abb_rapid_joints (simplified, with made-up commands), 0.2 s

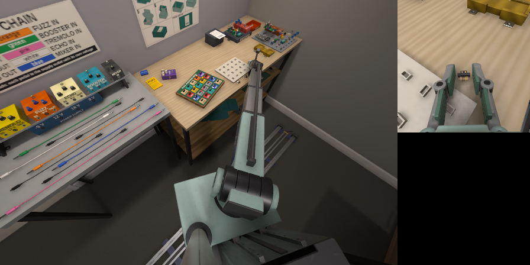R joints 33 78 201 201 15 -19 163, 935 -550 24, 77 -40 -49, -46 -89 0, 28. Torso joints 687. Base. Camera 18 152 790, 47 -13 -87, -27 -96 0
MoveAbsJ [32.9,78.4,201.1,200.9,15.0,-18.6,162.9], v10, fine, tool0;
g_MoveTo 27.8;
Set_torso [687.4];
Set_base [0.0,0.0,0.0];

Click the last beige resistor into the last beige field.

MoveAbsJ [32.9,78.6,201.4,201.2,14.3,-19.2,163.5], v10, fine, tool0;
g_MoveTo 0.0;
Set_base [0.1,-0.2,0.0];
